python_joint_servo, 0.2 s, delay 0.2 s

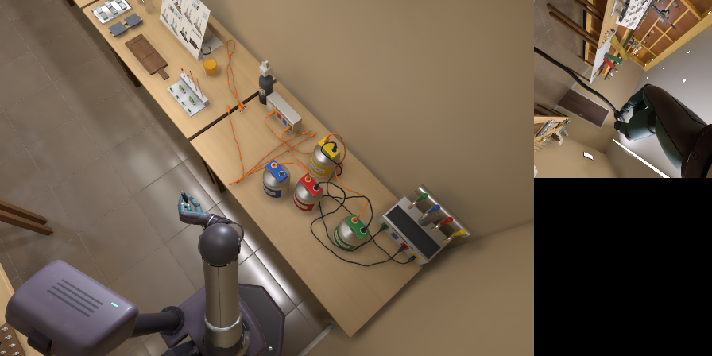R joints -47 40 3 125 -65 -77 -74, 208 473 1183, 26 96 -9, -97 26 -1, 2, tips 15 35 124, 16 59 126, 7 45 63, -10 43 56, -22 42 51. Torso joints 869. Base. Camera 221 -16 2332, 22 29 -93, 78 -63 -1
arm.servo_j([-0.823, 0.692, 0.058, 2.175, -1.130, -1.342, -1.293])
arm.gripper.move(0.002)
arm.move_thumb(0.015, 0.035, 0.124)
arm.move_index(0.016, 0.059, 0.126)
arm.move_middle(0.007, 0.045, 0.063)
arm.move_ring(-0.010, 0.043, 0.056)
arm.move_little(-0.022, 0.042, 0.051)
torso.move(0.869)
base.move(0.000, 0.000, 0.000)

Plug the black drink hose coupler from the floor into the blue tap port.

arm.servo_j([-0.823, 0.687, 0.055, 2.175, -1.133, -1.343, -1.287])
arm.gripper.move(0.000)
arm.move_thumb(0.018, 0.064, 0.111)
arm.move_index(0.022, 0.030, 0.112)
torso.move(0.911)
